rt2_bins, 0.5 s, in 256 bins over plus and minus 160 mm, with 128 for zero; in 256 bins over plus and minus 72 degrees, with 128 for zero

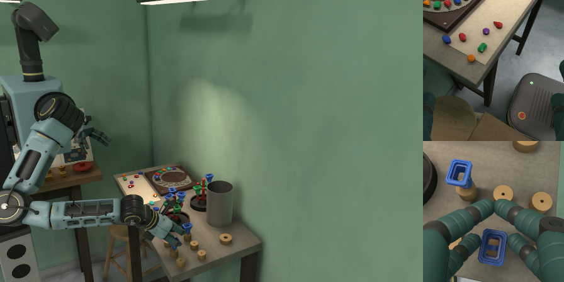R 323 -447 75, 69 4 -72, 6 -100 0, 0, tips 19 -6 131, 19 8 132, -19 21 131, -19 -20 131. L 311 283 157, 28 -76 -59, -93 -37 5, 112, tips 19 66 131, 19 -66 131, -19 -66 131, -19 66 131. Base. Camera -127 -1200 741, 57 74 -36, 80 -61 2

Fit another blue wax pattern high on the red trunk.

0 130 129 157 128 128 128 255 128 128 128 128 127 128 128 127 128 128 130 128 128 128 128 128 128 128 0 128 128 128 128 128 128 128 128 128 128 128 128 128 128 128
